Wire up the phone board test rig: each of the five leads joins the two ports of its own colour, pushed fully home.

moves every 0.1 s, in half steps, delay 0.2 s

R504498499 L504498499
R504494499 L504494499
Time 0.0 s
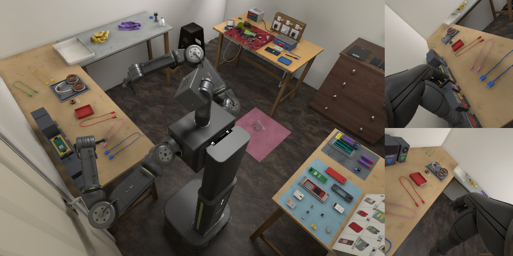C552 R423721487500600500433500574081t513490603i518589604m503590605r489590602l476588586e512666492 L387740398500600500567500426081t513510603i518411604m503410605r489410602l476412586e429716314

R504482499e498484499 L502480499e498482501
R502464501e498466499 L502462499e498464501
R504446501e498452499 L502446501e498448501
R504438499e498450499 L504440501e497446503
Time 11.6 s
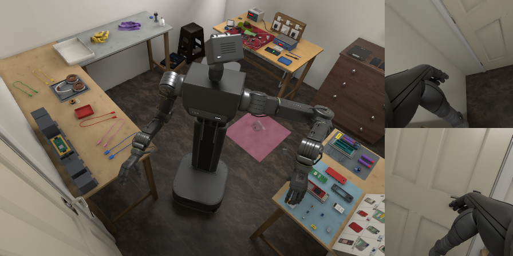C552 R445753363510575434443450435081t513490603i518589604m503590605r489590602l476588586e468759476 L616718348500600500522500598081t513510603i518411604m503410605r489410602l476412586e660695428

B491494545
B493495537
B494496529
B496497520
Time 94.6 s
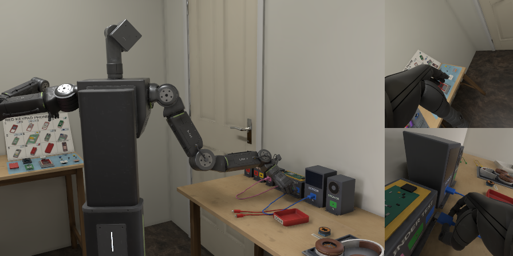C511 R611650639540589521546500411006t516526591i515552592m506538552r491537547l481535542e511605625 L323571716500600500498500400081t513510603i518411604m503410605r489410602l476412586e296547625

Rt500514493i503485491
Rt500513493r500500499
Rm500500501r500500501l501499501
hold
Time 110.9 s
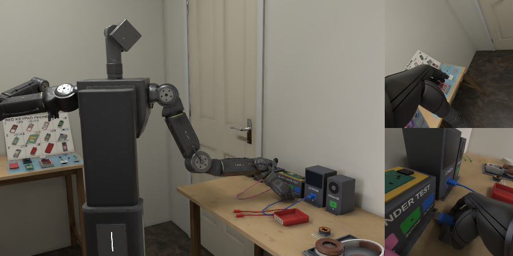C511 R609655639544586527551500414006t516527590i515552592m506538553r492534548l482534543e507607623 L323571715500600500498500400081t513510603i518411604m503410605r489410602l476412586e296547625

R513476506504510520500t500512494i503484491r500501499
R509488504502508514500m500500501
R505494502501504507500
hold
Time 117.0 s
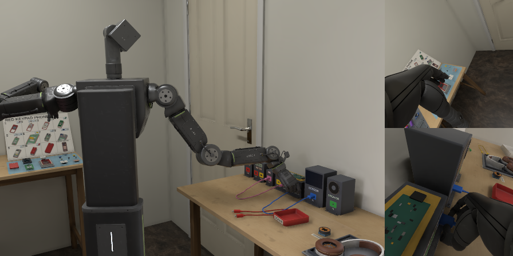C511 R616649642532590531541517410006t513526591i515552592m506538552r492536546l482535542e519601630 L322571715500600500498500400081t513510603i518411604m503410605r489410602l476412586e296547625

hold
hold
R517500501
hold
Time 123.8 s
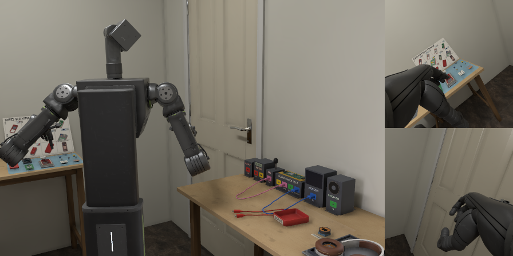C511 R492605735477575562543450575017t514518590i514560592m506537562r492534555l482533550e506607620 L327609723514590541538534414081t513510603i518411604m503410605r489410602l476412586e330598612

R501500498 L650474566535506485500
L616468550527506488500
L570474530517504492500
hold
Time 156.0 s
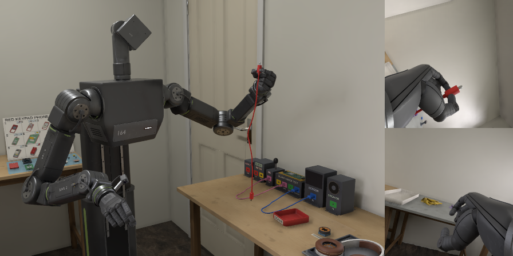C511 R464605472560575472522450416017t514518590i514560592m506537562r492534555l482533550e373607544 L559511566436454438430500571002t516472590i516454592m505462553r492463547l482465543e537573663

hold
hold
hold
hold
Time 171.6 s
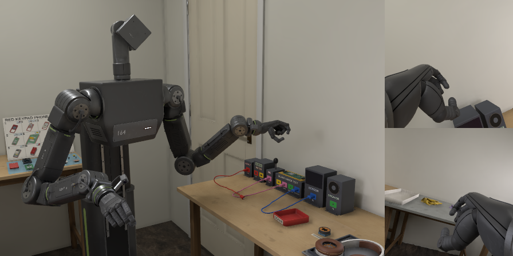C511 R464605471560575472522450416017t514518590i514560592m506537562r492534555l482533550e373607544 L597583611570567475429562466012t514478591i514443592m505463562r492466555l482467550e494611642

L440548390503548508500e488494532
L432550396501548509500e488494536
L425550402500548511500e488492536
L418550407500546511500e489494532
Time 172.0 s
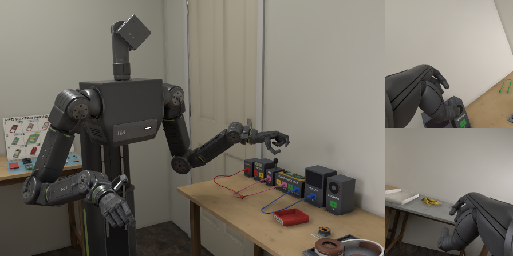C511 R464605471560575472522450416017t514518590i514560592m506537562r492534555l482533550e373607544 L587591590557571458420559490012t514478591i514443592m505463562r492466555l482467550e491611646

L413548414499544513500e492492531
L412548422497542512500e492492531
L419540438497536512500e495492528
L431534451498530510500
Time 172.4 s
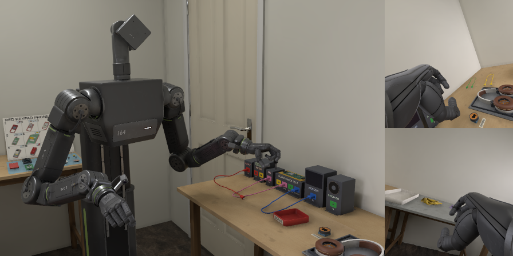C511 R464605471560575472522450416017t514518590i514560592m506537562r492534555l482533550e373607544 L573599572540574445417554513012t514478591i514443592m505463562r492466555l482467550e489610651

L453520471
L477510489499510504500
hold
L499500502
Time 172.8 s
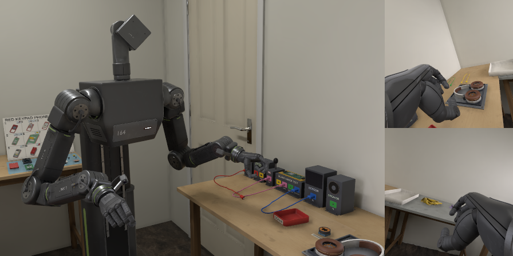C511 R464605471560575472522450416017t514518590i514560592m506537562r492534555l482533550e373607544 L561605564526575439417550526012t514478591i514443592m505463562r492466555l482467550e488609653

hold
hold
hold
B501499503
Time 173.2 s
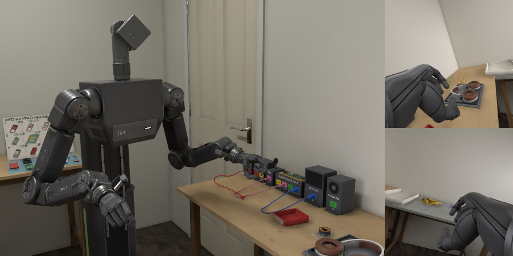C511 R464605471560575472522450416017t514518590i514560592m506537562r492534555l482533550e373607544 L561605564526575439418550526012t514478591i514443592m505463562r492466555l482467550e488609654

B504497510
B508494521
B512491533
B517489545
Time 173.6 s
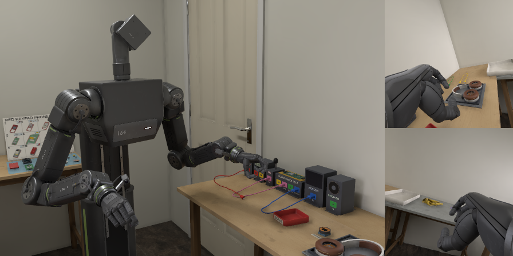C511 R468605471561574473525450417017t514518590i514560592m506537562r492534555l482533550e375607540 L562605566527575439417550524012t514478591i514443592m505463562r492466555l482467550e487609654

B521487554
B524484562
B526482568
B528482574
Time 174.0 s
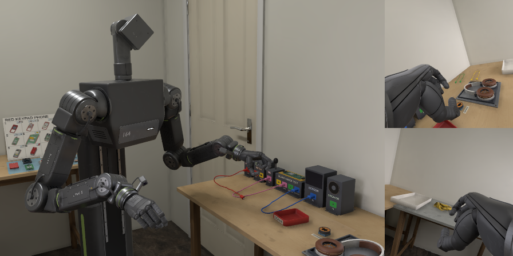C511 R494605468565575485539450423017t514518590i514560592m506537562r492534555l482533550e387607523 L570605579538575445414550508012t514478591i514443592m505463562r492466555l482467550e481609652

B530481577
B530481579
B530481579
B530481577
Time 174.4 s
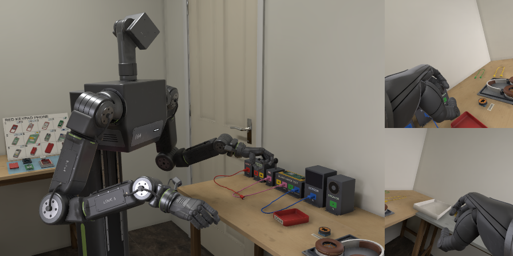C511 R523605471567575498554450432017t514518590i514560592m506537562r492534555l482533550e410607501 L575605595548575454414550491012t514478591i514443592m505463562r492466555l482467550e472609648

B528482573
B526483568
B523485561
B520486553
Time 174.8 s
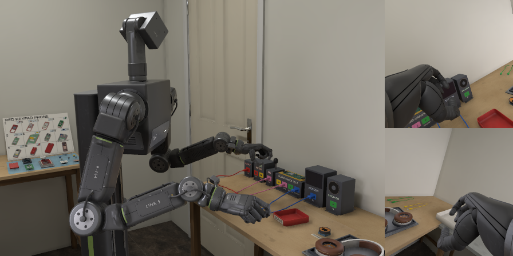C511 R554606481565575513568450446017t514518590i514560592m506537562r492534555l482533550e437607486 L577605613557575466418550472012t514478591i514443592m505463562r492466555l482467550e465609643

B516489543
B513491533
B508494522
B504497510
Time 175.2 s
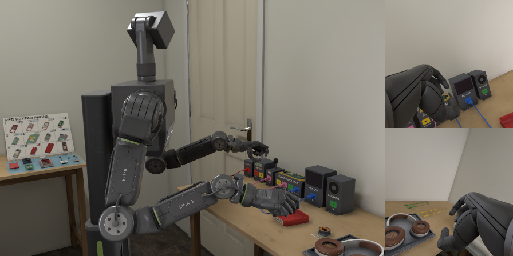C511 R572606491563575522575450456017t514518590i514560592m506537562r492534555l482533550e455607479 L576605625561575474423550461012t514478591i514443592m505463562r492466555l482467550e461609639

hold
hold
hold
hold
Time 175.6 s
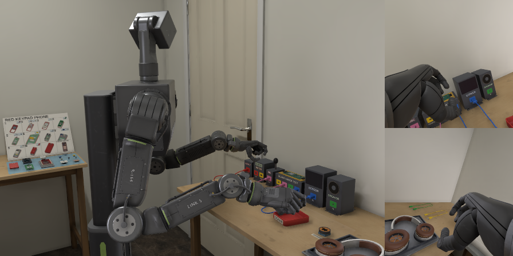C511 R573605492563575523575450457017t514518590i514560592m506537562r492534555l482533550e457607478 L576605626562575475423550460012t514478591i514443592m505463562r492466555l482467550e461609638

hold
hold
hold
hold
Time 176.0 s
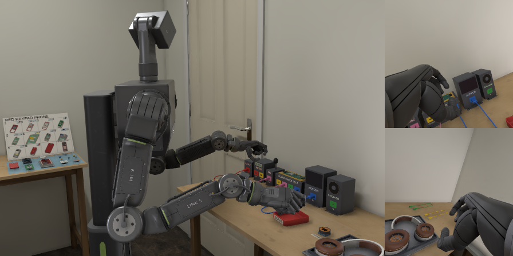C511 R573605492563575523575450457017t514518590i514560592m506537562r492534555l482533550e457607478 L576605626562575475423550460012t514478591i514443592m505463562r492466555l482467550e461609638

E486500
E459500
E425500
E400500
E391500
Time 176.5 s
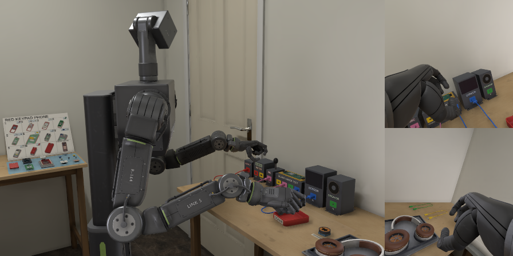C511 R573605492563575523575450457017t514518590i514560592m506537562r492534555l482533550e457607478 L576605626562575475423550460012t514478591i514443592m505463562r492466555l482467550e461609638

E403500
E432500
hold
hold
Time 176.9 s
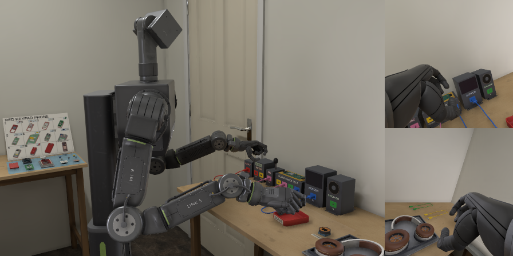C511 R573605492563575523575450457017t514518590i514560592m506537562r492534555l482533550e457607478 L576605626562575475423550460012t514478591i514443592m505463562r492466555l482467550e461609638

hold
hold
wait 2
L486518515t500501500i500499500
L474540531499500502500t500502500i500498500
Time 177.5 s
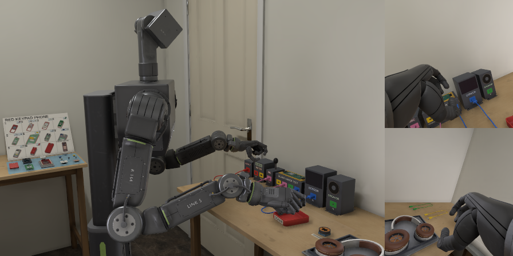C511 R573605492563575523575450457017t514518590i514560592m506537562r492534555l482533550e457607478 L576605626562575475423550460012t514478591i514443592m505463562r492466555l482467550e461609638

L458564552495504508500
L451574564491508518500
L445584574488514528500
L444586578483518534500
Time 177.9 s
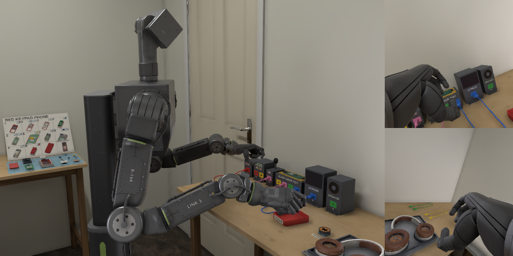C511 R573605492563575523575450457017t514518590i514560592m506537562r492534555l482533550e457607478 L570615633557577472420545461015t514479591i514442592m505463562r492466555l482467550e453604645

L444590578482520541500
L449590574481520545500
L457588562484518544500
L467582550488516538500
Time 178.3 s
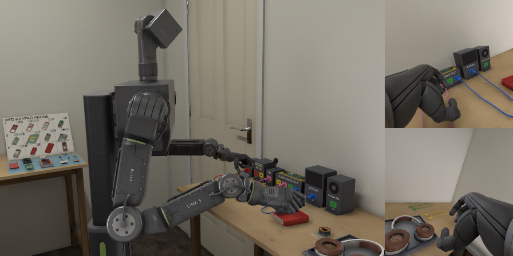C511 R573605492563575523575450457017t514518590i514560592m506537562r492534555l482533550e457607478 L561629645538583459409525466015t514480591i514441592m505463562r492466555l482467550e451585670

L478570536492510528500
L487556525497506517500
L493532512499502509500
L495514504
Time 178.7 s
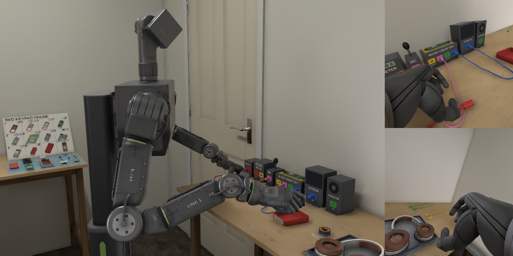C511 R573605492563575523575450457017t514518590i514560592m506537562r492534555l482533550e457607478 L555644653516585450404502474015t514480591i514441592m505463562r492466555l482467550e464568683

hold
hold
hold
hold
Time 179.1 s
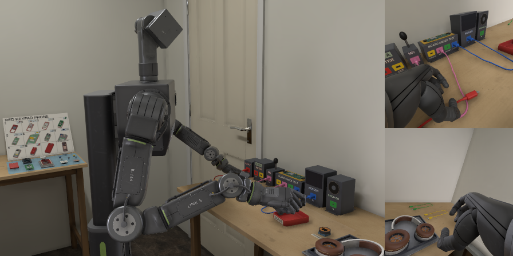C511 R573605492563575523575450457017t514518590i514560592m506537562r492534555l482533550e457607478 L554647654513586450403500474015t514480591i514441592m505463562r492466555l482467550e466567684

hold
hold
L498498496
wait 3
L504504479506500501500
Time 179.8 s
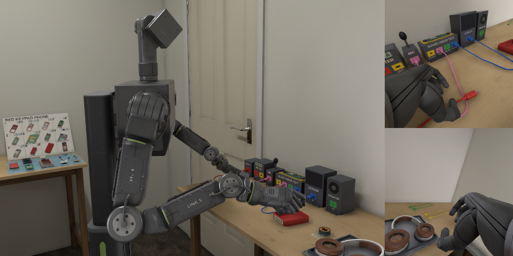C511 R573605492563575523575450457017t514518590i514560592m506537562r492534555l482533550e457607478 L554647654513586450403500474015t514480591i514441592m505463562r492466555l482467550e466568683

L507510462514498504500
L508520453522494507500
L509526456525492506500
L508534465518492504500
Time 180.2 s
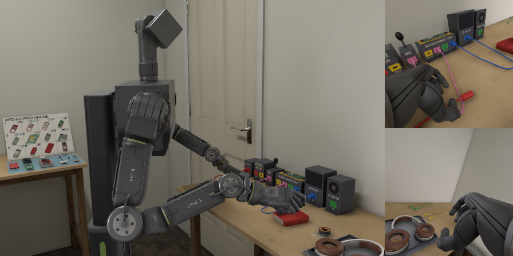C511 R573605492563575523575450457017t514518590i514560592m506537562r492534555l482533550e457607478 L555648650512588454403500474015t514480591i514441592m505463562r492466555l482467550e461579676

L507536474
L504532486
L500526493
hold
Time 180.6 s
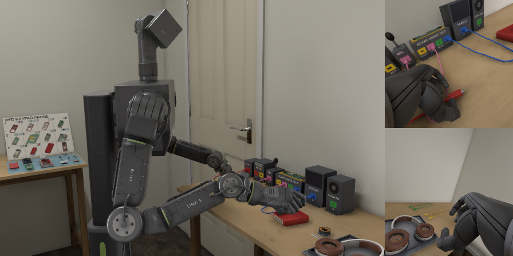C511 R573605492563575523575450457017t514518590i514560592m506537562r492534555l482533550e457607478 L556655644511592463405500470015t514480591i514441592m505463562r492466555l482467550e460590667

L497506498
hold
hold
Lt500497500i500503500
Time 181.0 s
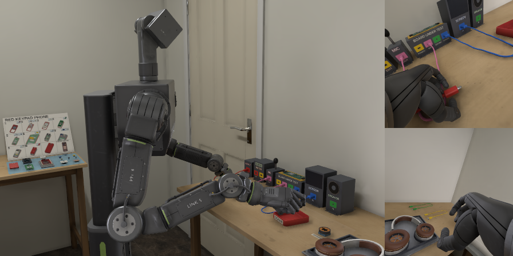C511 R573605492563575523575450457017t514518590i514560592m506537562r492534555l482533550e457607478 L556657644511592464405500470015t515479590i515441591m505463562r492466555l482467550e460591667

Lt500495500i500505500
hold
Li501505500
Li501505500
Lt499498500i500505500
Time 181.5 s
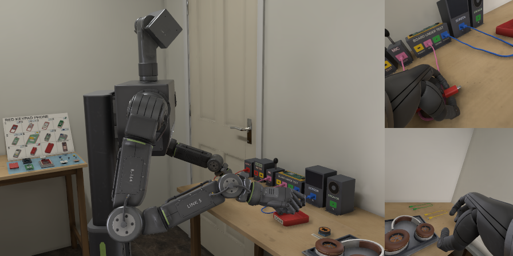C511 R573605492563575523575450457017t514518590i514560592m506537562r492534555l482533550e457607478 L556657644511592464405500470009t515476590i515446591m505463562r492466555l482467550e460591666

Li500505500
Lt499497500i500505500
Lt500501500i500501500
Lt501490495i502510494m500500499r500500499l500500499
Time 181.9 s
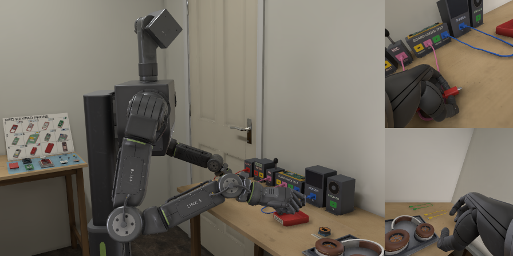C511 R573605492563575523575450457017t514518590i514560592m506537562r492534555l482533550e457607478 L556657644511592464405500470004t515474590i515451592m505463562r492466555l482467550e460591667

Lt503479487i505519485m500500497r500500497l500500498
Lt503476484i505521482l501500498
Lt502481489i504517487m500500497r500500498l501500498
Lt501486493i503513491m500500497r500500498l501499498
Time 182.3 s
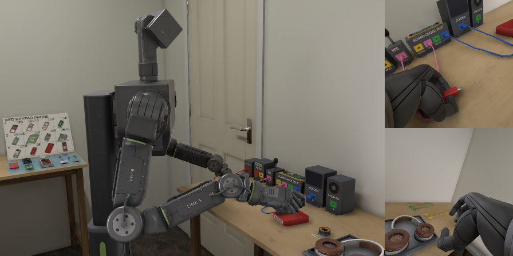C511 R573605492563575523575450457017t514518590i514560592m506537562r492534555l482533550e457607478 L556657644511592464405500470001t515472589i516453591m505463560r492466553l482467548e460591666

Lt501489494i502511493r500500498
Lm500500497r500500498l500500498
Lr500500498l500500498
hold
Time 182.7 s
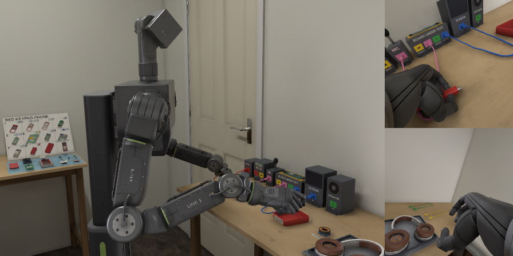C511 R573605492563575523575450457017t514518590i514560592m506537562r492534555l482533550e457607478 L556657644511592464405500470002t515472589i517453591m505463556r492466550l483466546e460591666

Lm500500498r500500498l500500498
hold
L500498500
L500490500m500499499r499499499l500499499
L498480499
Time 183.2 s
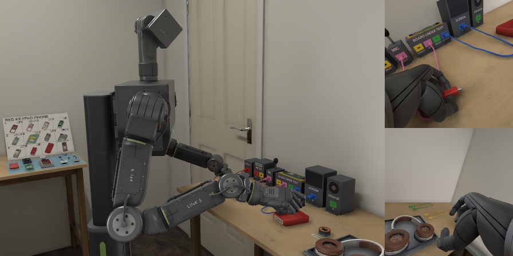C511 R573605492563575523575450457017t514518590i514560592m506537562r492534555l482533550e457607478 L556657644511592464405500470002t515472589i517453591m505463554r492466548l482466543e460591666

L498466499
L498456499
L498450499r500499499
L498454499
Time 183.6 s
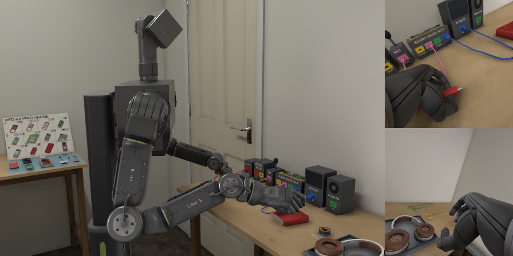C511 R573605492563575523575450457017t514518590i514560592m506537562r492534555l482533550e457607478 L556654644511593464405500470002t515472589i517453591m505462553r491465547l482465543e459589668

L498468499
L498484499
hold
hold
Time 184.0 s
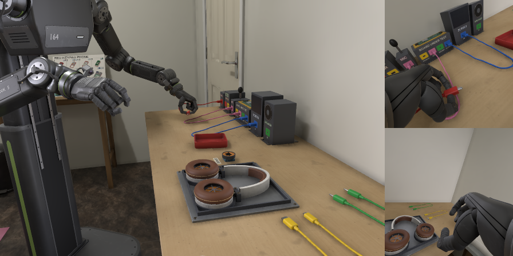C517 R462535404567575502558450436017t514518590i514560592m506537562r492534555l482533550e347536427 L493576554500592462400500501002t515472589i517453591m505462553r491464547l482465543e408516609

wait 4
L500498502
hold
Lt502489494
L498500500
hold
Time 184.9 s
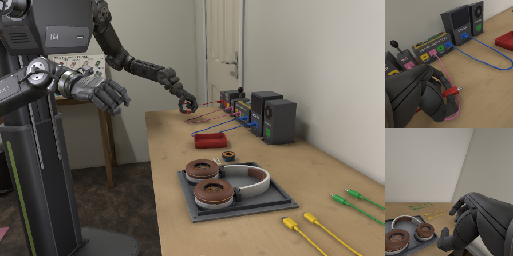C517 R462535404567575502558450436017t514518590i514560592m506537562r492534555l482533550e347536427 L493575554499592462400500501002t515472589i517453591m505462553r491464547l482465543e408516609

hold
L484476504500498500500
L471454509500492500500
L462444519500478500500
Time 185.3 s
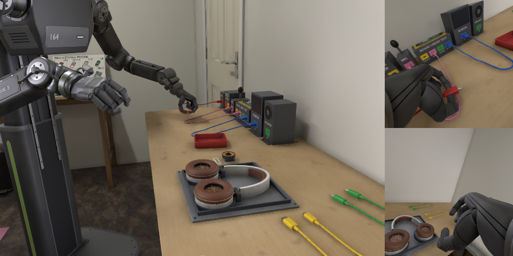C517 R462535404567575502558450436017t514518590i514560592m506537562r492534555l482533550e347536427 L493576554499592462400500501002t516472589i517453591m505462553r491464547l482465543e407516609

L464450528500460500500t502486493i501514490
L470462538500446500500t502483491i502516488
L477474542500440500500t503480488i503518485
L483484543500438500500t503478486i504520483
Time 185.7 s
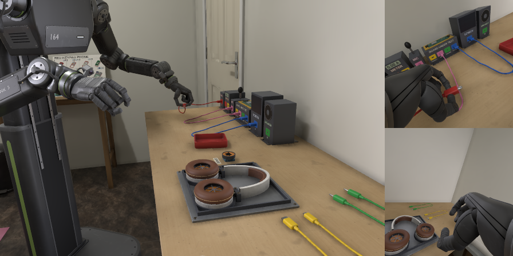C517 R462535404567575502558450436017t514518590i514560592m506537562r492534555l482533550e347536427 L487567558505592462401500485002t516472589i517453591m505462553r491464547l482465543e395518607

L491492545500438500500t504476484i506522481
L495496544500438500500t503475483i506522480e469546433
L499500545500438500500t503473481i506524479
L505504547502438500500
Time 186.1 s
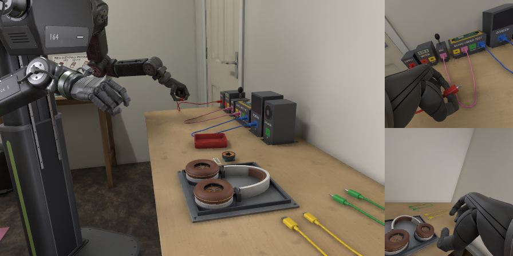C517 R462535404567575502558450436017t514518590i514560592m506537562r492534555l482533550e347536427 L485564567521592467416500446000t517471589i516453590m505462553r491464547l482465543e385526596

L509508546502438500500
L514510545502438500500
L518512546500438500500i507525478
L525516547500438500500e546534439
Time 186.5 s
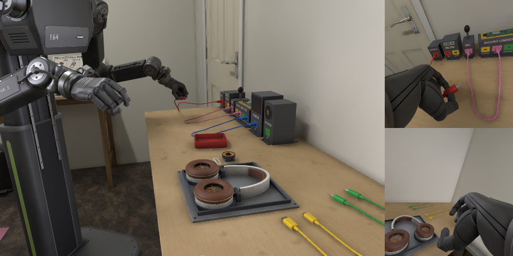C517 R462535404567575502558450436017t514518590i514560592m506537562r492534555l482533550e347536427 L486564575530592476438500421000t517470590i516452591m505462553r491464547l482465543e386534583

L531518549500440500500e559530445
L541520551502440500500e573530431
L549522553502438500500e590532403
L561528554502438500500e610524396
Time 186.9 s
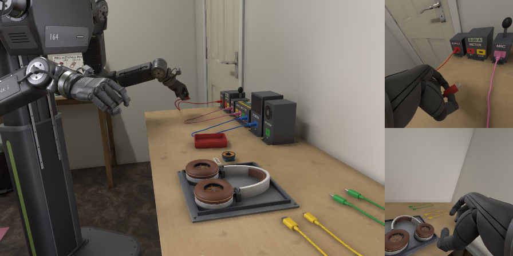C517 R462535404567575502558450436017t514518590i514560592m506537562r492534555l482533550e347536427 L492568586537592490476500403000t517470590i515452591m505462553r491464547l482465543e395539573

L573532553500440500500e629508412
L590536553500446500500
L602536552500456500500
L606532545502472500500
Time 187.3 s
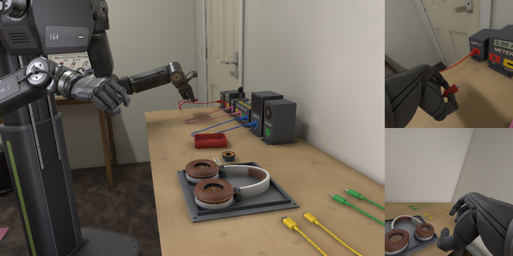C517 R462535404567575503558450436017t514518590i514560592m506537562r492534555l482533550e347536427 L502572595538592503508500400000t517470590i515452591m505462553r491464547l482465543e416542558

L600524537
L582518527
L564512518
L537504507
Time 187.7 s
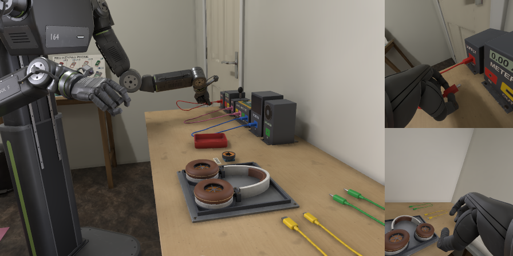C517 R462535404566575502558450436017t514518590i514560592m506537562r492534555l482533550e347536427 L521579603536593510525500403000t517470590i515452591m505462553r491464547l482465543e438534559

L518500502
Lt502476482i506525479
Lt501480486i505522483m500500499r500499499l500499499
Lt500484490i504519487m500499498
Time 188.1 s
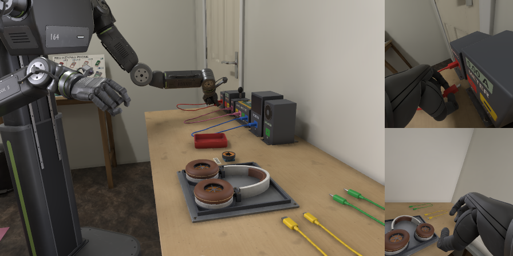C517 R462535404567575502558450436017t514518590i514560592m506537562r492534555l482533550e347536427 L527580605536593510525500403000t517470590i515453591m505462553r491464547l482465543e443531560

Lt500488494i503515491
hold
L499498498m500501501
L500498498
